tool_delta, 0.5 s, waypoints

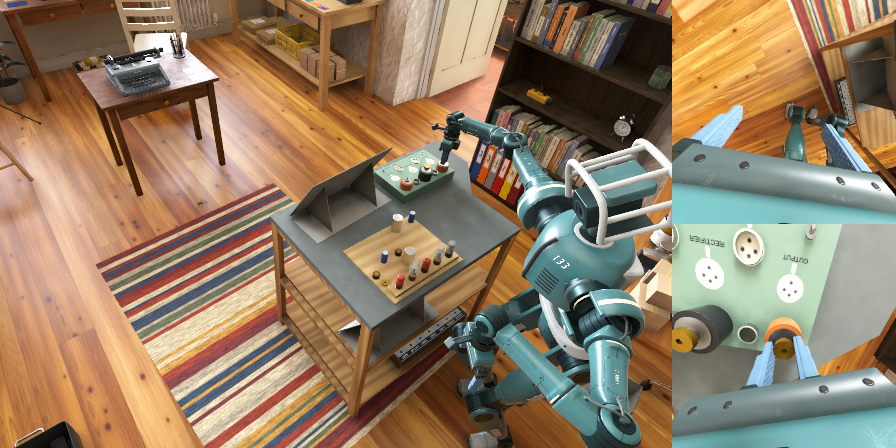R 553 1175 1623, 0 100 0, 50 0 86, 27. L 411 1074 571, 0 100 0, 1 0 100, 110. Base. Camera 1282, 4 70 71, 100 -5 0

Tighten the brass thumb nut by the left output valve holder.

R500500500501500503515 L500500500500500500500 B500500500
